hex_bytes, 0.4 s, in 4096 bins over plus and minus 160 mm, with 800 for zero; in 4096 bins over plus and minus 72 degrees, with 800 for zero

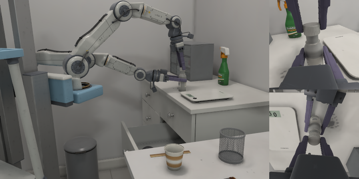R 255 216 1319, 22 98 2, -14 1 99, 30. L 262 284 1320, 99 16 2, 2 0 -100, 40. Camera 692, -1 24 97, 100 3 0

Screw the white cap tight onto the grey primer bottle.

81680087C800800800A9D800800800800800800A10
